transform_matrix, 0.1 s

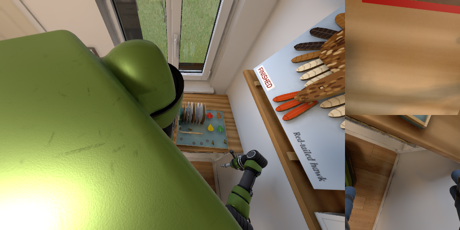R 511 2 829, 26 14 -96, 97 -4 25, 126, tips 0 -75 146, 12 74 147, -12 74 147. L 207 530 811, -1 1 -100, -94 33 2, 126, tips 0 94 132, 12 -91 135, -12 -92 135. Base. Head 64 59. Camera 61 63 1722, 22 46 -86, 90 -43 0
right matrix: 0.003 0.967 0.256 0.511 0.990 -0.040 0.136 0.002 0.142 0.253 -0.957 0.829; gripper: 0.126; thumb: 0.000 -0.075 0.146; index: 0.012 0.074 0.147; middle: -0.012 0.074 0.147
left matrix: -0.327 -0.945 -0.014 0.207 -0.945 0.327 0.013 0.530 -0.008 0.017 -1.000 0.811; gripper: 0.126; thumb: 0.000 0.094 0.132; index: 0.012 -0.091 0.135; middle: -0.012 -0.092 0.135
base: 0.000 0.000 0.000
head: 1.123 1.031

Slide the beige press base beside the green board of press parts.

right matrix: 0.003 0.967 0.256 0.511 0.990 -0.040 0.137 0.002 0.142 0.253 -0.957 0.829
left matrix: -0.327 -0.945 -0.012 0.208 -0.945 0.327 0.012 0.530 -0.008 0.015 -1.000 0.811; thumb: 0.000 0.079 0.141; index: 0.012 -0.083 0.140; middle: -0.012 -0.086 0.138
base: 0.000 0.000 0.001
